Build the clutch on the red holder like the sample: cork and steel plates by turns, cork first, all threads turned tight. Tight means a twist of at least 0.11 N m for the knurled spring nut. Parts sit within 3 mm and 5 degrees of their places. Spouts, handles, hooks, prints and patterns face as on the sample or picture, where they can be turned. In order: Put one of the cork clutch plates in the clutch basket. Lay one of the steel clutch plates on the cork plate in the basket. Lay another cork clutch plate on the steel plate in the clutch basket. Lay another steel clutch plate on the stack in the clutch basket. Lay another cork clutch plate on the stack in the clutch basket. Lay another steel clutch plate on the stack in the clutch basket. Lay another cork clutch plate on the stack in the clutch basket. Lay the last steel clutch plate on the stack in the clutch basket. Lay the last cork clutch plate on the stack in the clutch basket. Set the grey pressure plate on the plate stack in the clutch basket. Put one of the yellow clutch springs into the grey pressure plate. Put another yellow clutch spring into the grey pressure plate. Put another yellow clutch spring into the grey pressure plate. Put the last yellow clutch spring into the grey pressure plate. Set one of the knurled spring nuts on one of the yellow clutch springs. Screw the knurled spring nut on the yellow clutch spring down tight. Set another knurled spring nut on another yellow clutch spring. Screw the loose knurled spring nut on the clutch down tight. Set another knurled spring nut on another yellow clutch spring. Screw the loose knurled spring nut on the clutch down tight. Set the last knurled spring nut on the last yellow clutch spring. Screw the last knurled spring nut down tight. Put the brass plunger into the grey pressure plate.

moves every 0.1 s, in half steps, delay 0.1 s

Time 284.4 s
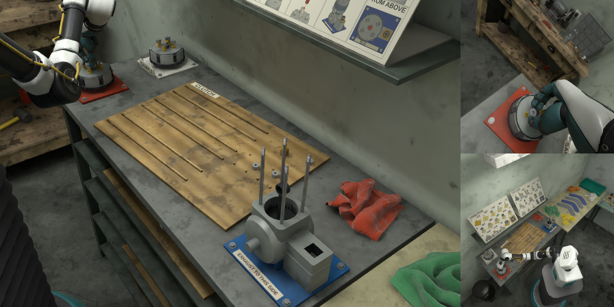C538 R392662574501600501413501548019t515529625i524564625m506564625r490540566l478539559e400628491

R499494498498398501500
R496498497498418501500
R496504495500442500500
R497504495500468500500
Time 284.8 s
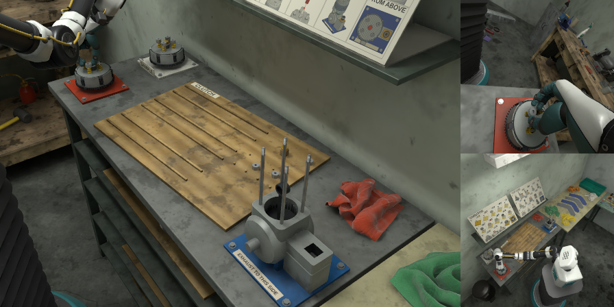C538 R392663575500600500401500486019t515529625i524564625m506564625r490540566l478539559e394614507

hold
hold
hold
R499498498500504500500t500505500i500497500m500496500
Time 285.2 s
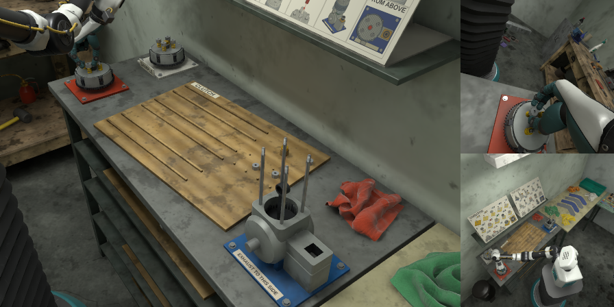C538 R392664574500600500403500477019t515529625i524564625m506564625r490540566l478539559e394612508

R497498499500512500500t500506500i500496500m500495500
R499498498502538499500t500506500i500496500m500495500
R498496496502564499500t500501499i500496500m500497500
R497496495500588500500t500507498i500499500m500498499
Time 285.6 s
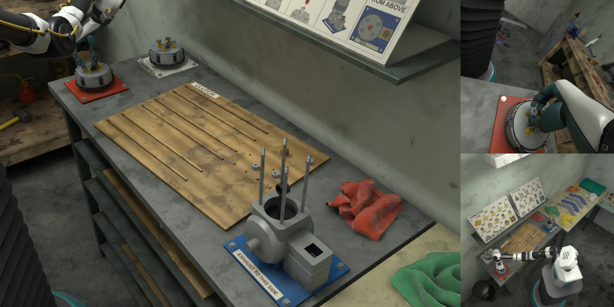C538 R393664575501600500400501494012t515533625i524561625m506559626r490540566l478539559e397619501

R497498495500604500500t502514495i499496498m499495497r500500498l500501498
R496498497501608502500t503520493i498493497m499493496r500500497l501500497
R495496498501610502500m499492496l501501497
R496496500501610502500r500500497l501501497
